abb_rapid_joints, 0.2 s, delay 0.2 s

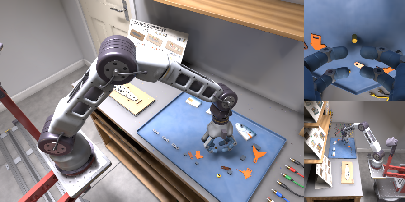R joints 41 39 89 -18 53 10, 738 -456 49, -16 -19 -97, 76 -65 1, 17, tips 19 -16 131, 18 16 130, -18 16 131, -18 -16 130. Torso joints 303. Base. Camera 290 -616 806, 44 54 -72, 70 -71 -9
MoveAbsJ [41.2,38.7,88.9,-18.0,53.4,10.3], vmax, fine, tool0;
g_MoveTo 16.8;
Set_thumb [19.0,-16.5,130.7];
Set_index [18.4,16.3,130.3];
Set_middle [-18.4,16.1,130.7];
Set_ring [-18.4,-16.1,130.3];
Set_torso [303.2];
Set_base [0.0,0.0,0.0];

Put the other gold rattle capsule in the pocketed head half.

MoveAbsJ [41.2,41.0,89.3,-18.2,50.9,10.7], vmax, fine, tool0;
g_MoveTo 16.9;
Set_thumb [19.0,-16.4,130.7];
Set_index [18.4,16.4,130.2];
Set_middle [-18.4,15.8,130.0];
Set_ring [-18.4,-16.2,130.2];
